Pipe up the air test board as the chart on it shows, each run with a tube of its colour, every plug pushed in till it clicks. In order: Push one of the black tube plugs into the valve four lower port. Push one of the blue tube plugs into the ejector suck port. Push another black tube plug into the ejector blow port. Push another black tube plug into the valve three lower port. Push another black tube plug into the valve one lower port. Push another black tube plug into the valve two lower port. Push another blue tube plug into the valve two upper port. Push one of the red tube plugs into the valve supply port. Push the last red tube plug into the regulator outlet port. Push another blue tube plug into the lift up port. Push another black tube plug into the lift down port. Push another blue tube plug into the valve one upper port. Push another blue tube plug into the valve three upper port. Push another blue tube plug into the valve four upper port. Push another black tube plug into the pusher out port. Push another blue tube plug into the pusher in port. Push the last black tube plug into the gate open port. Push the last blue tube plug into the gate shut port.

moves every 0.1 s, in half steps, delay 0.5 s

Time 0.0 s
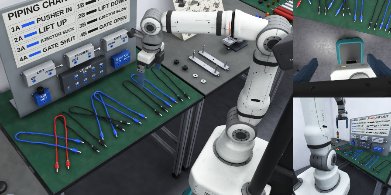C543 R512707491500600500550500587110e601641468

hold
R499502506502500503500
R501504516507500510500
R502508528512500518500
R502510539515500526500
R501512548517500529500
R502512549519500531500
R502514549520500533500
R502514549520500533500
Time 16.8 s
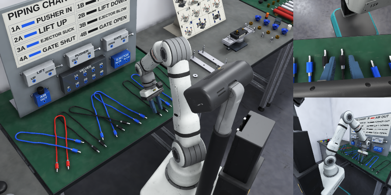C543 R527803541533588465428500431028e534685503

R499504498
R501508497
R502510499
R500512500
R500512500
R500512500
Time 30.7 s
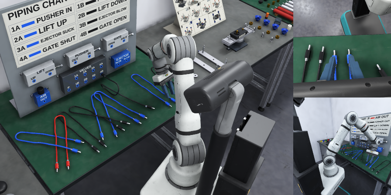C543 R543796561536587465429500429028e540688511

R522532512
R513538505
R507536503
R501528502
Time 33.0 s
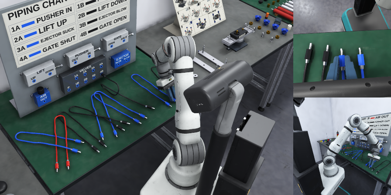C543 R548804564535587464428500430011e542692517

R451466528500430500500
R451470528500430500500
R451472528500430500500
R451476528500430500500
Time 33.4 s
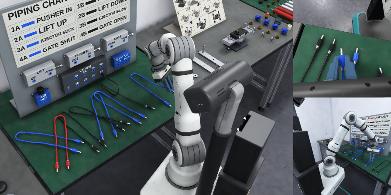C543 R542790567545587478455500411011e538687508

R451480528500430500500
R452486530500430500500
R451490528501430502500
R451494528501430502500
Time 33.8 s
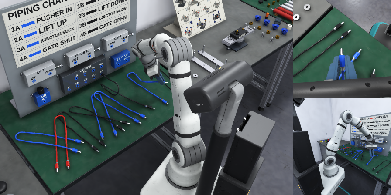C543 R532783573550587502504500400011e535684501

R451498528500430500500
R450504526500430500500
R450508526500430500500
R450512526498430501500
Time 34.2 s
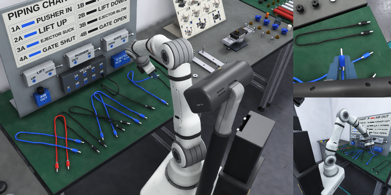C543 R521779579543586526551500414011e535681495

R451516528498430501500
R451516528501430502500
R451516528501432502500
R453518527500436500500
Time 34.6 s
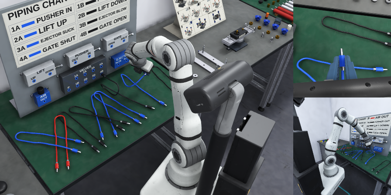C543 R511779585525586543586500450011e536680491

R454518529500440500500
R455520533500442500500
R450522541500442500500
R453524544500448500500
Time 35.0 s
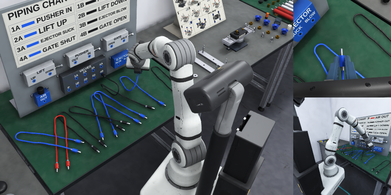C543 R501782590501587550600500497011e536680493

R459522540500458500500
R471516529501472502500
R486508515501486502500
hold
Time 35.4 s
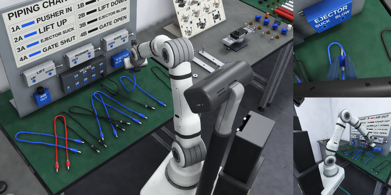C543 R491786596480587546592500539011e535683500

hold
hold
hold
R498500501
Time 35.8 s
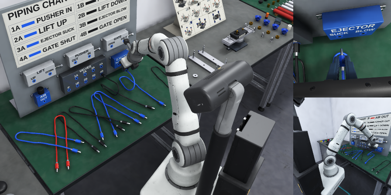C543 R483790604468587538576500565011e532689510

R496500505
R494500509
R492500510
R491500508
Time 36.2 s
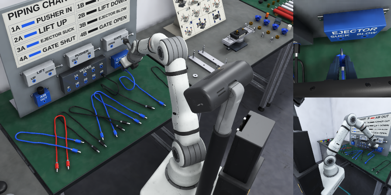C543 R482790605466586537575501566011e532690511

R492498510501498497500
R492498510
R492500510500500500500
R491500508
